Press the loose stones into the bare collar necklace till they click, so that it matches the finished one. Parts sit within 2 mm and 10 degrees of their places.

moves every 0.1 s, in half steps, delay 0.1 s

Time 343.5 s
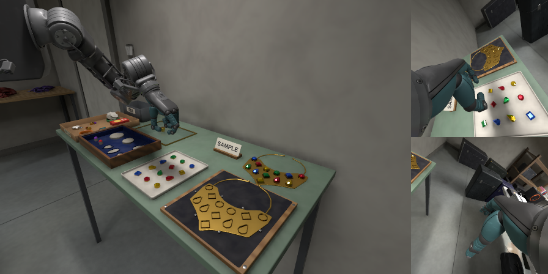C522 R381547350501600500544500410096t515488623i521606624m504606625r487607622e298554364 L467565407500600499412500547017t517476606i517431607m506457574r490460566e403544495

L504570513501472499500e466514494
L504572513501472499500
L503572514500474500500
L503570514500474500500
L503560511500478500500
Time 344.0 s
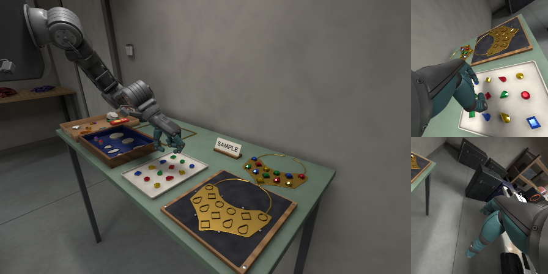C522 R381547350501600500544500410096t515488623i521606624m504606625r487607622e298554364 L468583410500600500403500526018t517476607i517430608m506457574r490460566e395548493

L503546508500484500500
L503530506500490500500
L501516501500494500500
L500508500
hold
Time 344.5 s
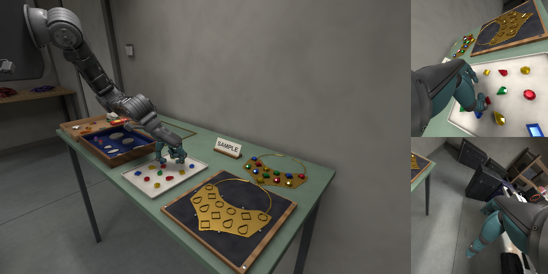C522 R381547350501600500544500410096t515488623i521606624m504606625r487607622e298554364 L468592411500600500401500514018t517476607i517430608m506457574r490460566e390551489

hold
hold
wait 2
L482498504
L465500507501502499500
L465504507e479490518
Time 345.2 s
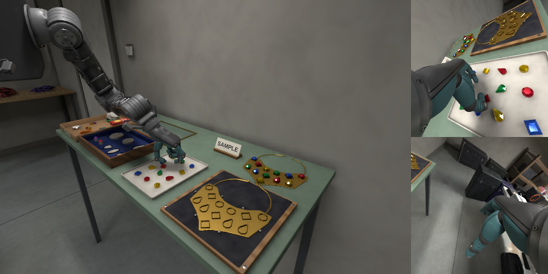C522 R381547350501600500544500410096t515488623i521606624m504606625r487607622e298554364 L466592412500600500401500514018t517476607i517430608m506457574r490460566e388551490

L476506504500502500500
L490502501
hold
hold
L500500500
hold
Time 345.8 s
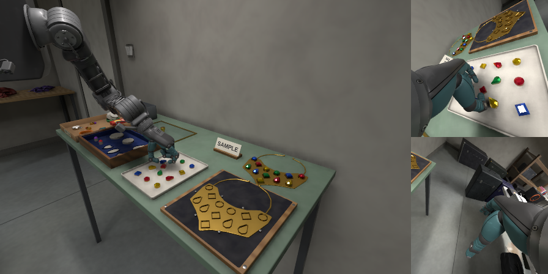C522 R381547350501600500544500410096t515488623i521606624m504606625r487607622e298554364 L461593413500600500401500516018t517476607i517430608m506457574r490460566e385549493

hold
L500502500
L500508500
L499512501
L497512500
L499510499
L500508500
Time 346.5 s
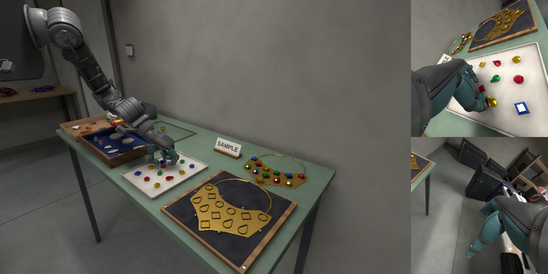C522 R381547350501600500544500410096t515488623i521606624m504606625r487607622e298554364 L461595413500600500401500516018t517476607i517430608m506457574r490460566e384549492

L500508500
L500508500
L500508500
L500506500
L500506500
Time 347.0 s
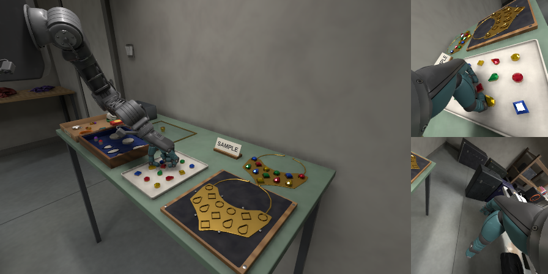C522 R381547350501600500544500410096t515488623i521606624m504606625r487607622e298554364 L461597413500600500401500516018t517476607i517430608m506457574r490460566e384549492

L500508500
L500500500
hold
hold
hold
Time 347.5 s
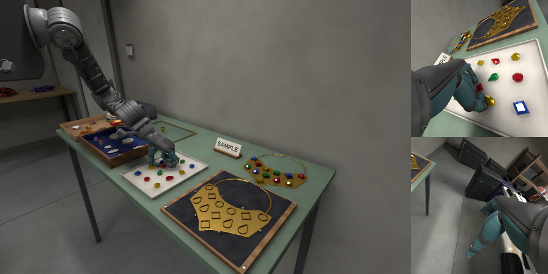C522 R381547350501600500544500410096t515488623i521606624m504606625r487607622e298554364 L461597413500600500401500516018t517476607i517430607m506457574r490460566e383549492

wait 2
L499498501t500495500i500504501
L497496500500498500500
L497496500i501505500
L499496499i501506500
Li501506500
Lt500499500i500506500
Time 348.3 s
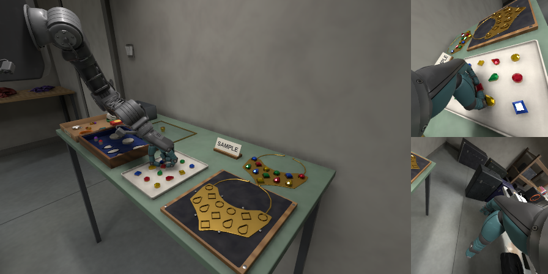C522 R381547350501600500544500410096t515488623i521606624m504606625r487607622e298554364 L461597413500600500401500515010t517471607i518436608m506457574r490460566e383550492

Lt500497500i500506500
Lt501496500i501506500
Li501506500
L501498499t501499499i501503498
L506482492t501495497i501505496m500500497r500500497
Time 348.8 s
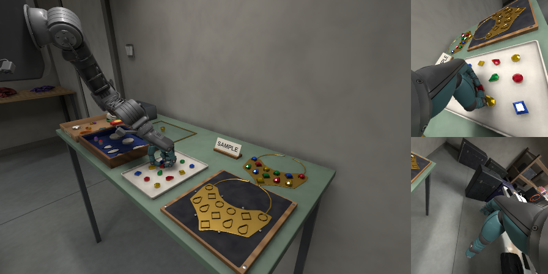C522 R381547350501600500544500410096t515488623i521606624m504606625r487607622e298554364 L461596413500600500401500515005t518470607i518442610m506457574r490460566e383550492

L514464483501498501500t500492495i501507494
L530464470500496500500m500500497r500500497
L544476456500494500500t500492496i502510495m500500497r500500497
L558488439500492500500m500500497r500500497
L571494427500492500500m500500497e575524420
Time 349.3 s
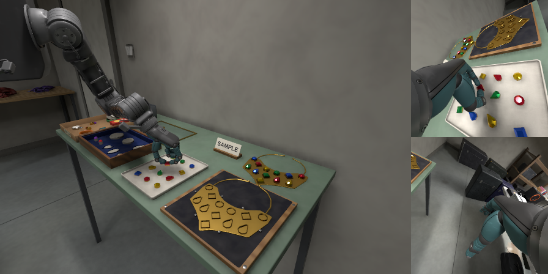C522 R381547350501600500544500410096t515488623i521606624m504606625r487607622e298554364 L468590405500600500401500511005t518468607i519441609m506456570r490460562e390553485

L575496423500490500500m500500497r500500497e577516413
L575498423500490500500e568510410
L573500423500490500500m500500497r500499497e564504408
L571502424500492500500
L571500430500492497500m500500497r500499498
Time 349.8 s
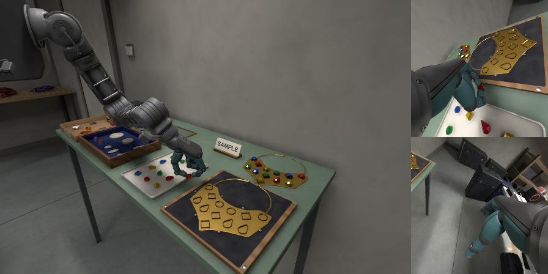C522 R381547350501600500544500410096t515488623i521606624m504606625r487607622e298554364 L488589384499600500400499502005t518468607i519441609m506456565r490459558e410557461

L565502435500492497500
L548504449499494499500
L534504463499496499500m500499499r500498499
L520504480500496500500
L511502489
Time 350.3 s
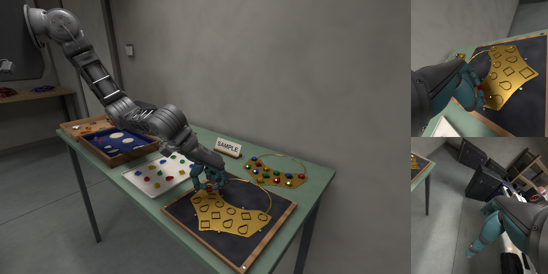C522 R381547350501600500544500410096t515488623i521606624m504606625r487607622e298554364 L502590370500600500400500496005t518468607i519441609m506456563r490457556e421554442

hold
hold
hold
hold
hold
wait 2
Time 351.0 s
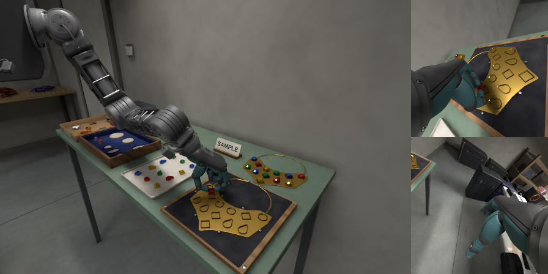C522 R381547350501600500544500410096t515488623i521606624m504606625r487607622e298554364 L503590369500600500400500496005t518468607i519441609m506455563r490457556e422553440

L500506497500498500500
L500510494500496500500
L499510496500496500500
L499510499
L499512501
L497514503
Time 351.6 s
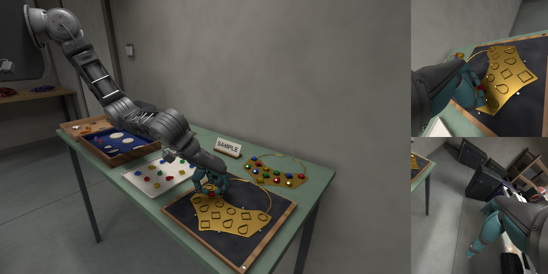C522 R381547350501600500544500410096t515488623i521606624m504606625r487607622e298554364 L503592368500600500400500494005t518468607i519441609m506455563r490457556e421553438

L494520506
L490528507
L490528507
hold
hold
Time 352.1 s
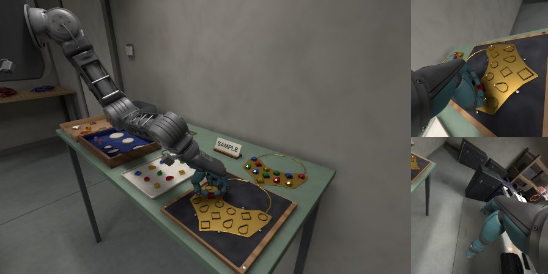C522 R381547350501600500544500410096t515488623i521606624m504606625r487607622e298554364 L503593368501600499400501494005t518468606i519440608m506455563r490457556e420554439

L497512503t500496499i500506498
L501500501t500500501i500501500
L503494500t500502500i500498500
L501490501t500505501i500496500
L496482507500498500500t499508500i499491499m500501503r500501502
L490480516500494500500t500505500i499493499m500501506r500501505
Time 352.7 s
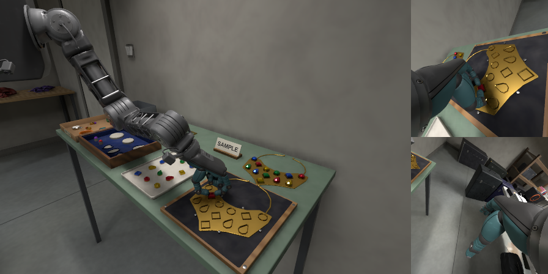C522 R381547350501600500544500410096t515488623i521606624m504606625r487607622e298554364 L503592369499600500400499493009t518471607i519438609m506455563r490457556e421554439

L479484527500490500500i499496499r500501505
L467488541500484500500t500499500i499499500m500500506r500501505
L456494558500480500500i499500500m500500506r500501505e469516542
L450498569500476500500m500500505r500501504e462516549
L446500573500474500500r500501504
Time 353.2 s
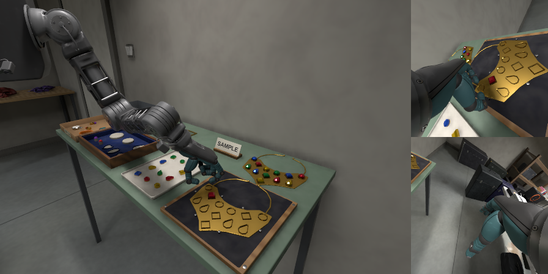C522 R381547350501600500544500410096t515488623i521606624m504606625r487607622e298554364 L496588378500600500402500482015t518474606i518432608m506457571r490458562e416557445

L446500573501474499500r500501502
L447506569503474500500m500500501
L454512562501476501500
L464516549500482500500
L473518535500488500500
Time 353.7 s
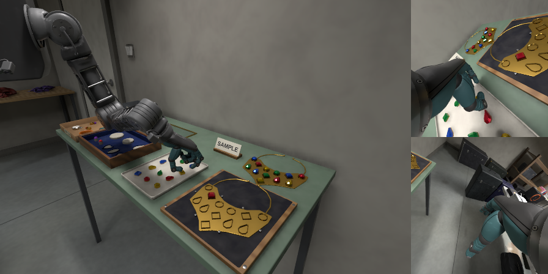C522 R381547350501600500544500410096t515488623i521606624m504606625r487607622e298554364 L482590397500600500409500459014t517474607i517432608m506457574r490460566e402560456

L484514521501492501500
L493510510
hold
hold
L500500500
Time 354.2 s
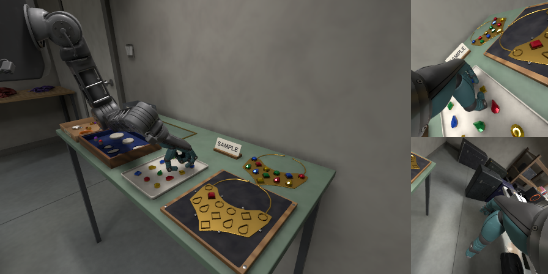C522 R381547350501600500544500410096t515488623i521606624m504606625r487607622e298554364 L478593402500600500412500453014t517474607i517432608m506457574r490460566e397561460

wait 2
L500512500t500495500i500505500e504498507
L501522499500502500500
L503520500i501505500
L500510500i501505500
Li501505500
